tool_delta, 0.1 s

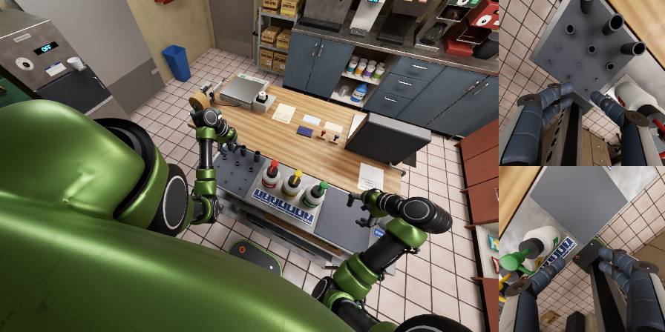R 409 642 170, 0 100 0, 36 0 -93, 48, tips 0 -33 145, 12 33 147, -12 32 146. L -100 688 493, 0 100 0, 99 0 13, 24, tips 0 22 145, 12 -19 147, -12 -21 147. Base. Camera 933, 0 86 51, 100 0 0

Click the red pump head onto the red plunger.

done
